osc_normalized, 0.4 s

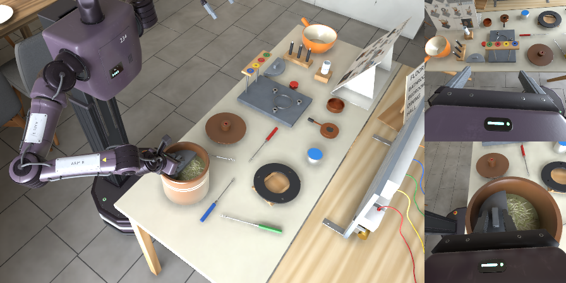R 445 -129 955, 6 71 -71, 100 -8 0, 32. L 264 523 1169, 68 2 -73, -14 -98 -15, 110. Base. Camera 931 -695 1987, -32 53 -78, 86 51 0

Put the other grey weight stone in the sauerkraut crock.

[-0.001, -0.011, 0.128, 0.000, 0.000, 0.000, 0.43, 0.089, 0.072, -0.117, -0.013, -0.004, 0.000, -0.27, 0.000, 0.000, 0.000]
